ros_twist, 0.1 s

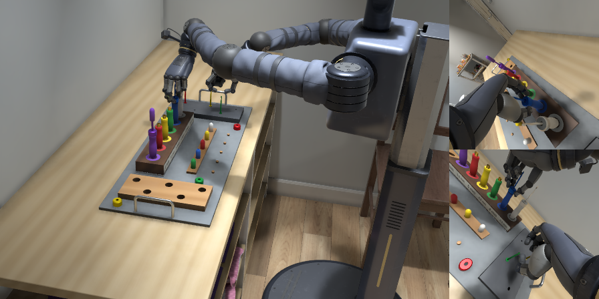R 540 -137 103, 11 6 -99, 87 47 13, 12, tips 18 27 106, 17 66 108, 7 43 74, -10 40 66, -21 40 59. L 624 38 142, -4 0 -100, -9 -100 0, 24, tips 15 -28 124, 24 -66 126, 6 -66 125, -10 -41 66, -21 -39 60. Base. Camera -101 1437 854, 32 -81 -50, -92 -39 5

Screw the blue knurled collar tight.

right_twist: {linear: {x: 0.000, y: 0.000, z: 0.000}, angular: {x: 0.00, y: 0.00, z: 0.00}}
right_gripper: {position: 0.013}
right_thumb: {thumb_x: 0.000, thumb_y: 0.000, thumb_z: 0.000}
right_index: {index_x: 0.000, index_y: 0.000, index_z: 0.000}
right_middle: {middle_x: 0.000, middle_y: 0.000, middle_z: 0.000}
right_ring: {ring_x: 0.000, ring_y: 0.000, ring_z: 0.000}
right_little: {little_x: 0.000, little_y: 0.000, little_z: 0.000}
left_twist: {linear: {x: -0.001, y: -0.006, z: 0.000}, angular: {x: 0.00, y: 0.00, z: -0.38}}
left_gripper: {position: 0.004}
left_thumb: {thumb_x: 0.000, thumb_y: 0.000, thumb_z: 0.000}
left_index: {index_x: 0.000, index_y: 0.000, index_z: 0.000}
left_middle: {middle_x: 0.000, middle_y: 0.000, middle_z: 0.000}
left_ring: {ring_x: 0.000, ring_y: 0.000, ring_z: 0.000}
left_little: {little_x: 0.000, little_y: 0.000, little_z: 0.000}
cmd_vel: {linear: {x: 0.000, y: 0.000}, angular: {z: 0.00}}
